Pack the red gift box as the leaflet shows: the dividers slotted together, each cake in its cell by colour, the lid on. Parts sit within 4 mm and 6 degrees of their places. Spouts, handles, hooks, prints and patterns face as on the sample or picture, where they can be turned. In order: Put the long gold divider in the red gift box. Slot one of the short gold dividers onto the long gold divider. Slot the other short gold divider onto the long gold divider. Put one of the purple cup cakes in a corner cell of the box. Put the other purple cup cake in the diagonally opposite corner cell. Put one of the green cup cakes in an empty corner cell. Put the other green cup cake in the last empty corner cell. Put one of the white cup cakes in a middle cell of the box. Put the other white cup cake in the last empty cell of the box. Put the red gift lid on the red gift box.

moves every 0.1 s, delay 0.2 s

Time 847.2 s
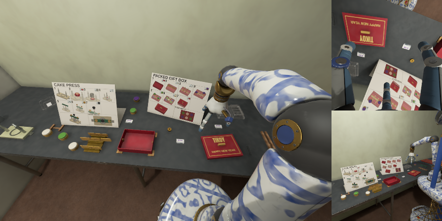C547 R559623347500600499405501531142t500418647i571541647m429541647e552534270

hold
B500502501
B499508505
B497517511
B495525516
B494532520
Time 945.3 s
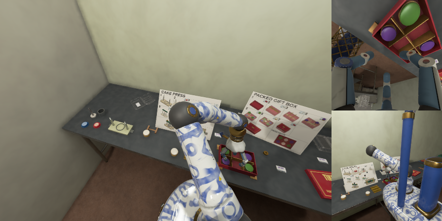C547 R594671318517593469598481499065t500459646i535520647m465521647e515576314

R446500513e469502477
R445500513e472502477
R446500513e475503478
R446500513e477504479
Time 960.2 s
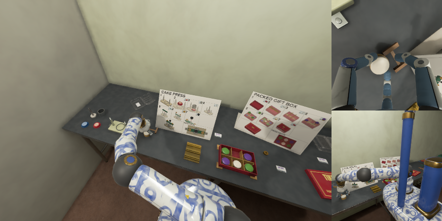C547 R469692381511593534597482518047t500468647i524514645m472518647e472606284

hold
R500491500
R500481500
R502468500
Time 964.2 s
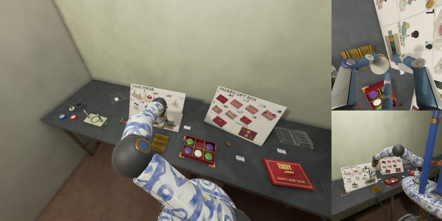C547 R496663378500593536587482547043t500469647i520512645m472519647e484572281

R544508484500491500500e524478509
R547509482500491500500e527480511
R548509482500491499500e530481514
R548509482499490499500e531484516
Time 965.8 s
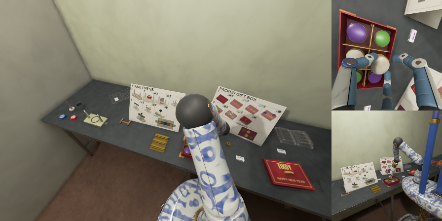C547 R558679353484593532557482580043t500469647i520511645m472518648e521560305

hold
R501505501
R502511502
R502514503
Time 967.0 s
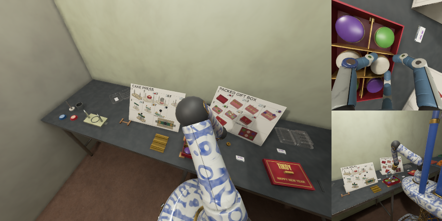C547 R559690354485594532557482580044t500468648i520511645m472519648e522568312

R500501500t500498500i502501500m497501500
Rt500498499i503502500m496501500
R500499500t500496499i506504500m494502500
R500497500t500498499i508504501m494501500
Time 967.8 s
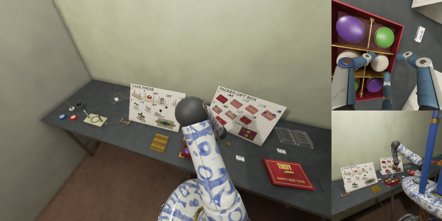C547 R559688354485594532557482580057t500464647i529516646m466520647e521568312

R500486499
R500489499
R500492500
hold
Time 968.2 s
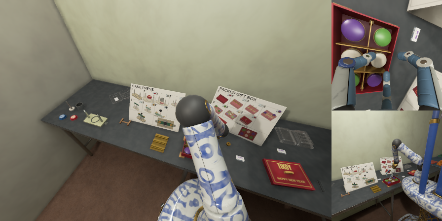C547 R559684354485593532557482580056t500464647i531518647m468518647e521564309

hold
hold
R500491500
R502482499
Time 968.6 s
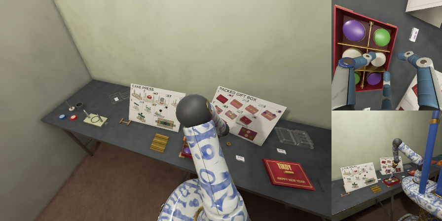C547 R559682354485594532557482580056t500464647i531518647m469518647e522562307

R513475495
R527473490500499500500t500503500i497498500m503499500e513485490
R540479486498496499500t500509500i492495500m507496500e517493499
R548488483495494497500t500504500i498499500m502499500e522501509
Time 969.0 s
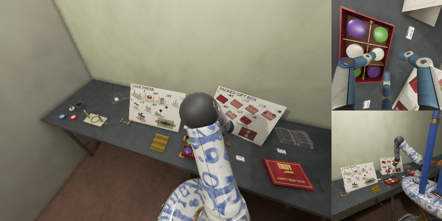C547 R562674353485593532557482580055t500464647i530518647m469518647e523557304

R551495482494493497500t500505498i494496498m506496498e525505514
R553498481495494497500t500503500i497499500m502499500e528508516
R552499481496495497500t500505500i496498500m504498500e529510515
R552500481496495497500t500503501i497498501m503498501e530511514
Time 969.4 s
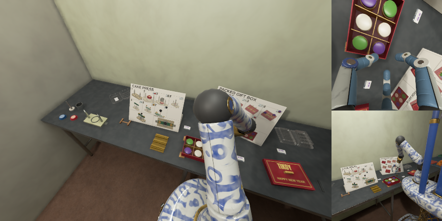C547 R582669345485596525549485586042t500471646i525514646m474515646e532556306

R551500481496494497500t500503500m504498500e532512512
R552500481496494497500t500503499i496498499m503498499e533513511
R552500481496495497500t500505498i494496497m505497498e533514510
R552500481497495497500t500500501i500501500m501499500e534514508
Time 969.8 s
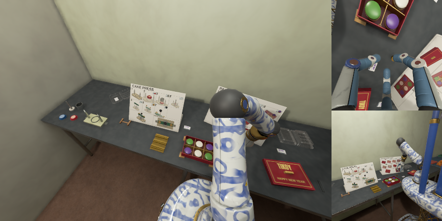C547 R605669337486597519541489590034t500476647i521512647m478513646e546561312

R551500481497495497500t500498501i502501501e534514505
R551500481497495497500e535515503
R551500481497495496500t500499500e535516501
R551500481497495496500e535516499
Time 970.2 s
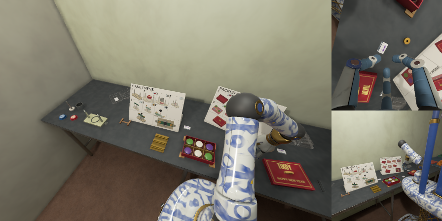C547 R624669330488598513535491593030t500477647i519511646m480511646e561567315

R552500481497495496500e536517497
R552500481497495496500e536517495
R551501481497495496500e536518492
R551503481497494496500e536520490
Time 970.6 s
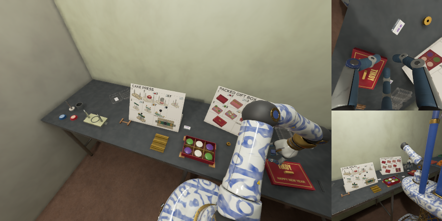C547 R650669320492599507526495596032t500476647i520512647m480512646e577574315

R550508482496493495500e535523489
R548514483496493494500e533525488
R541522486498496496500e531528487
R532529488e529529487
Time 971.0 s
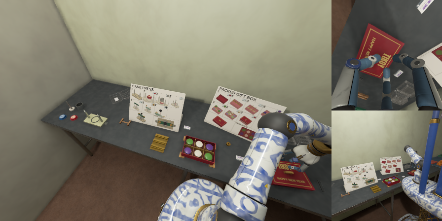C547 R671672312497600501516500599032t500476647i520512647m480512646e594584311

R519529493
R508522498
R502511501
R500503501
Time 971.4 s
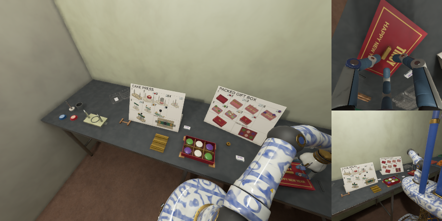C547 R683683307499600500514501599032t500476647i520512647m480512646e606595305

hold
hold
hold
hold
R503505500
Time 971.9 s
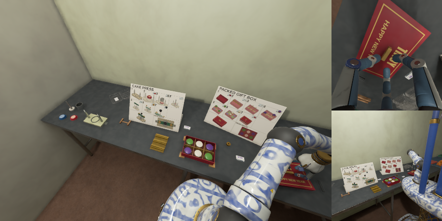C547 R684685307500600500514500599032t500476647i520512647m480512646e606597305

R506511499
R506514499
R504514499t500503500i497499500m502499500
R501514500t500505500i496498500m504498500
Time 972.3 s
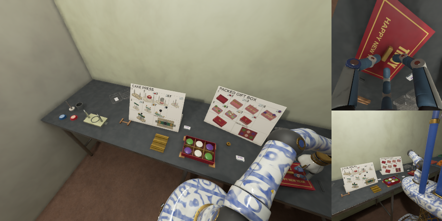C547 R685688307500600500514500599032t500476647i520512647m480512646e608599304

R500513500t500505500i495497500
R500507500t500505500i495497500m504498500
Rt500505500i495497500m504498500
Rt500505500i495497500m504498500
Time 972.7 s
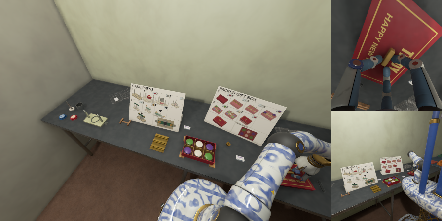C547 R686693307500600500514500599023t500481647i517510647m483510646e609603303

Rt500500499i495497500
Rt500499499i499499499m504498500
Rt500506498i494496497m504497498
Rt500514495i487492492m511493493
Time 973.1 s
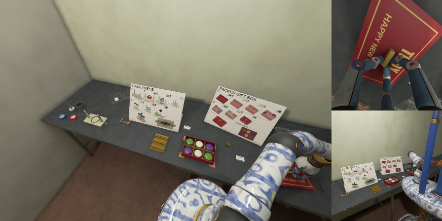C547 R686693307500600500514500599017t500483647i513508648m486508647e610603303

Rt500519491i480488487m517489488
Rt500519490i481487486m518488487
Ri483487487m516487488
Ri485486489
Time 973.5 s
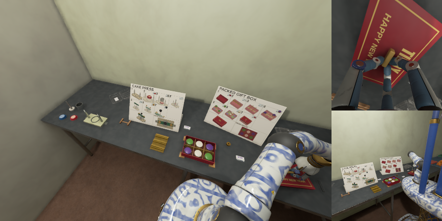C547 R686693307500600500514500599010t500485646i508508645m490508645e610603303

Rt500517491i486486489m514486490
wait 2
R500492500i486486489m513486489
R500482500
R499469500i487485489m512485489e494484502
R497459501e491479503
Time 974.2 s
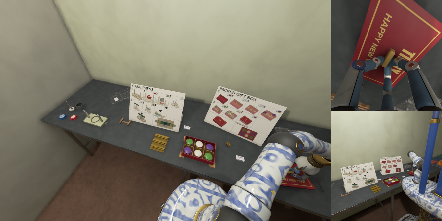C547 R686692307500600500514500599009t500485646i508507645m491508645e609602303

R489454504e484472506
R479455507i483488488m516489489
R467463511500501500500
R459473514499502500500
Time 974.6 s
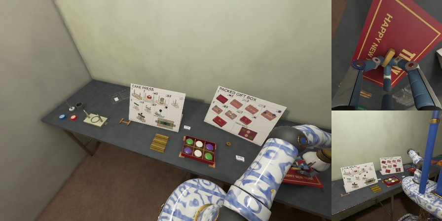C547 R684676308500600500514500599009t500485646i508507645m491507644e605593305

R454483516499503501500e458476518
R452491518499503501500e457481517
R450496518499503501500e456483514
R449498517499503501500e456485511
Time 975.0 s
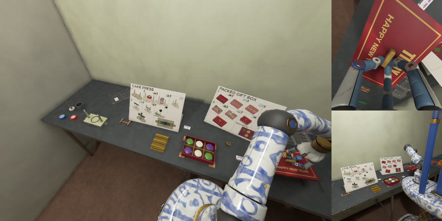C547 R668664313501600500517500599008t500485646i506508645m493507644e589579311

R449500518e456487509
R449501518500502501500i486486488m513488490e456488506
R449500518499503501500e457490503
R449500518499503501500e457491501
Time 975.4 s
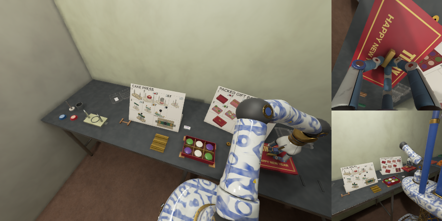C547 R646663321501600500521500598008t500485646i506508645m493507644e569572316

R449500517499502501500e457492499
R450500517500502501500e459493497
R450500517500502501500e459494495
R450500517499503501500e460495493
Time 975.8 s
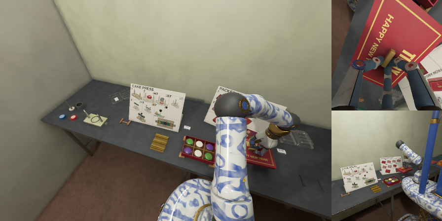C547 R624663328500600499525501597008t500485646i506508645m493507644e550568317

R449500518e461496491
R449500518500502501500e462498489
R450502517500503501500e463500489
R450505517500503501500e466503489
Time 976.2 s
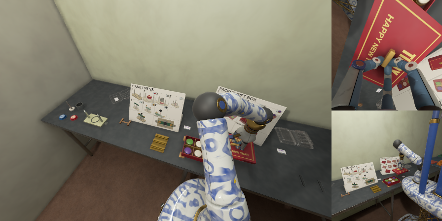C547 R602663336500600498528501596008t500485646i506508645m493507644e533566314

R451510517500503501500e468506491
R454516516500503500500
R463526513i487485489m512487490
R472532510500500501500
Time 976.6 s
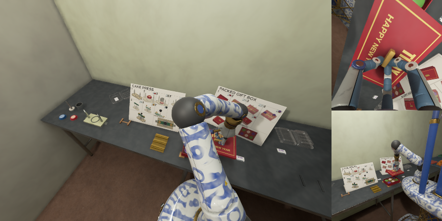C547 R581665343500600498532501595008t500485646i506508645m493507644e517567309

R485528505500500501500
R494520502e498512507
R499511500
hold
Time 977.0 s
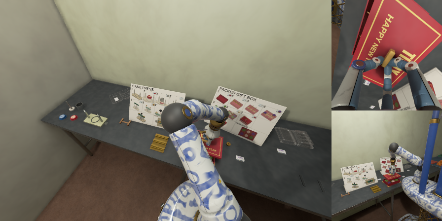C547 R569677348500600498534502594008t500485646i506507645m493507644e511573310

hold
hold
R493500496499499501500
R486500491498498502500
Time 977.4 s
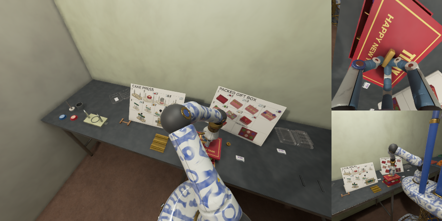C547 R568680348500600498534502594008t500485646i506507645m493507644e510575311

R484499489497498502500
R486500490497498502500
R491502495
R496504498t500518490i487484488m511487490
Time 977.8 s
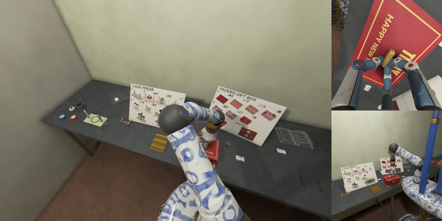C547 R564680345498600496532504595008t500485646i506507645m493507644e509573309

R499505499
R500506500
R500506500
R500505500
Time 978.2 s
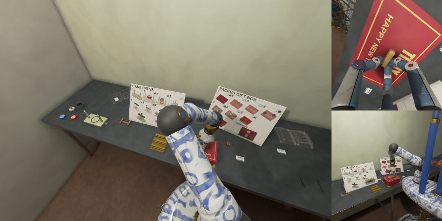C547 R561681343497600494531507595007t500485646i506507645m493507644e508573309

R501505500e498506502
R500505500
R500503500i488484489m511487491
hold
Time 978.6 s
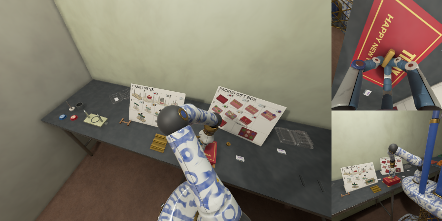C547 R561684343497600494531506595007t500485646i506507644m493507644e508575310

hold
R500501500
R500503499
R500505499
R500506500
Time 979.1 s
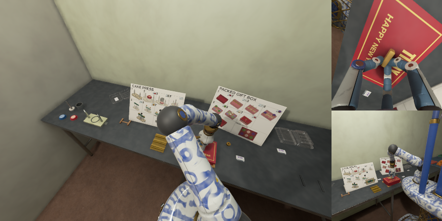C547 R561685343497600494531506595007t500484646i506507644m493507644e507576310

R500506500499500500500
R500506500
R500506499t500519490i489484489m510487491
R500507499
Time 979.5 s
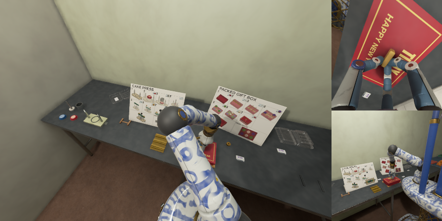C547 R561687343497600494531507595007t500485646i506507644m493507644e508577311

R500509499
Rt500518491i485488489m513490490
hold
R500508500
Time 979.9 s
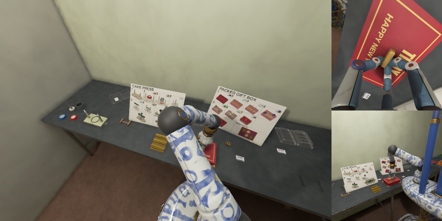C547 R561688344497600494531507595007t500485646i506507644m494507643e508577312

hold
R500508500
R500511500
R500513500
R500514500
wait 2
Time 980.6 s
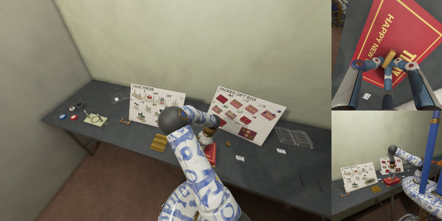C547 R561688344497600493531507595007t500486645i506508644m494508643e508578313

R500507501t500509496i492492495m507493496
R500500501t500501500i499499500m501499500
R500499500t500499500i501500500m499500500
R500499500t500499500i501501500m499501500
R500499500t500499499i501501499m499501499
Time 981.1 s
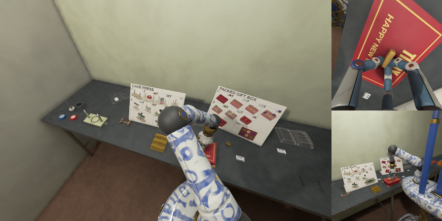C547 R561687343497600493531508595009t500484646i506509645m493509644e508577311

R500497500t500498499i502501499m498501499
R500491500t500491500i512504501m490504501e497497497
R500483500t500491501i514504502m487504503e496493494
R500471500t500494501i512503502m489502503e497485488
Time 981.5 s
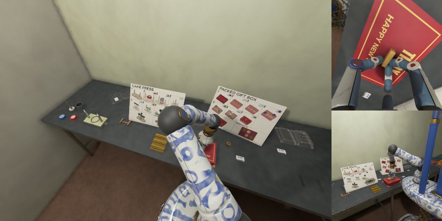C547 R561686343497600493531507595014t500482645i508510644m491510643e508576311

R501461500i506501501e498479484
R501457499i503500501m497500501e498478482
R500458500e499480483
R500467500e499486486
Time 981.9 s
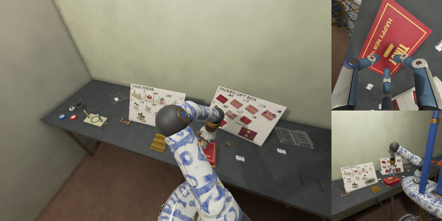C547 R561673343497600494531507595034t500474646i521513646m479513646e507571306

R500477500
R500489500
hold
R501500500
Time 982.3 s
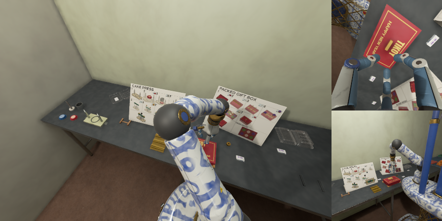C547 R561660343497600494531507595035t500474646i522513647m479513646e507564300

hold
hold
hold
hold
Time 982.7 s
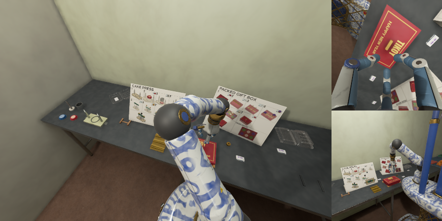C547 R561660343497600493531507595035t500474646i522513647m479513646e507563300

hold
hold
hold
hold
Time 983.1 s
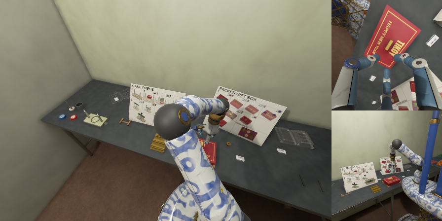C547 R561660343497600493531507595035t500474646i522513647m479513646e507563300

hold
hold
hold
hold
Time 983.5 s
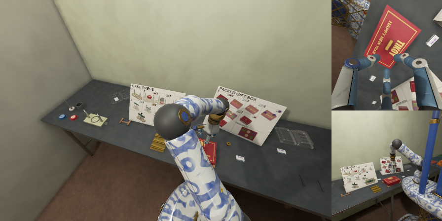C547 R561660343497600493531507595035t500474646i522513647m479513646e507563300

done
